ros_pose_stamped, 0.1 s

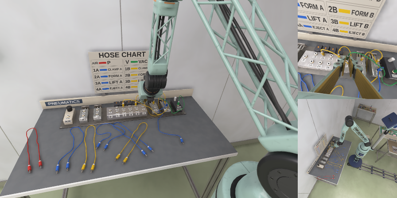R 222 -735 126, -1 -64 -77, -100 2 0, 12. Base. Camera 434 107 721, -23 -80 -56, -97 25 5
pose: {position: {x: 0.2223, y: -0.7348, z: 0.1261}, orientation: {x: 0.658, y: -0.672, z: 0.239, w: 0.242}}
gripper: {position: 0.0121}
base: {forward: 0.0000, left: 0.0000, turn_left: 0.000}

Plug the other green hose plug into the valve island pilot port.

pose: {position: {x: 0.2232, y: -0.7354, z: 0.1100}, orientation: {x: 0.658, y: -0.668, z: 0.240, w: 0.251}}
gripper: {position: 0.0004}
